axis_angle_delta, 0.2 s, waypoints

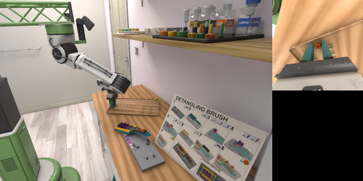R 596 136 21, 0 0 -100, 65 76 0, 30. Base. Camera 412 -997 620, 30 87 -38, 94 -34 -4

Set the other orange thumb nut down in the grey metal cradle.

position: 0.0 0.0 0.1; rotation: 0.01 -0.93 -0.36 0.1; gripper: 1.4
base: -0.1 -0.1 0.0
